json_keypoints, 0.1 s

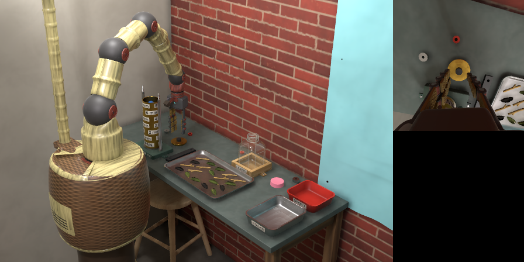R 608 213 839, 1 0 -100, 22 -98 0, 46. Base. Camera -989 -1632 2046, 61 65 -45, 73 -68 0
{"arm": {"points": [607.1, 212.8, 959.5, 601.0, 245.1, 839.5, 615.2, 180.9, 839.5]}, "base": [0.0, 0.0, 0.000]}

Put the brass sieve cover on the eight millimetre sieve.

{"arm": {"points": [608.4, 212.2, 939.2, 602.2, 244.5, 819.2, 616.4, 180.3, 819.2]}, "base": [-0.1, 0.1, 0.000]}
